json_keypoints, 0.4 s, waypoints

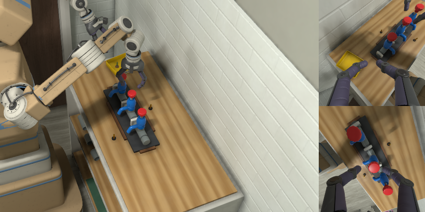R 497 -143 209, 0 0 -100, 86 -51 0, 51, tips 0 -34 146, 0 34 147. L 476 91 226, 40 -41 -82, -71 -71 0, 19, tips 0 18 146, 0 -18 146. Base. Camera -37 -1315 1512, 34 58 -74, 91 -41 10
{"right": {"points": [497.3, -143.2, 329.5, 466.4, -124.7, 209.6, 527.8, -160.9, 209.4], "thumb": [0.0, -34.2, 145.9], "index": [0.0, 33.7, 146.8]}, "left": {"points": [427.8, 139.9, 324.7, 462.5, 77.0, 226.5, 490.2, 104.7, 226.4], "thumb": [0.0, 18.2, 145.9], "index": [0.0, -17.6, 146.4]}, "base": [0.0, 0.0, 0.000]}

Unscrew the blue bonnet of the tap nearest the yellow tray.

{"right": {"points": [496.8, -133.5, 331.5, 465.6, -116.2, 211.5, 527.8, -151.5, 211.5], "thumb": [0.0, -34.8, 145.9]}, "left": {"points": [427.4, 149.6, 324.3, 462.1, 85.9, 226.6, 489.9, 113.7, 226.3], "thumb": [0.0, 18.1, 146.0], "index": [0.0, -17.5, 146.4]}, "base": [0.1, 73.5, 0.000]}
